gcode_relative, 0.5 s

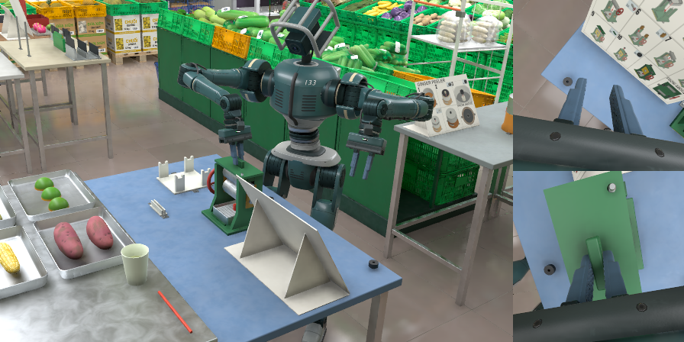R 490 -49 1081, 13 24 -96, 87 -50 0, 14. L 566 416 1165, 43 -1 -90, -4 -100 -1, 31. Base. Camera 2138 851 1861, -82 -41 -40, -46 89 3

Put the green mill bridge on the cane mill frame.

T1 G91 G1 X-0.3 Y0.1 Z-6.1 A-0.2 B0.1 C0.1 S29.7
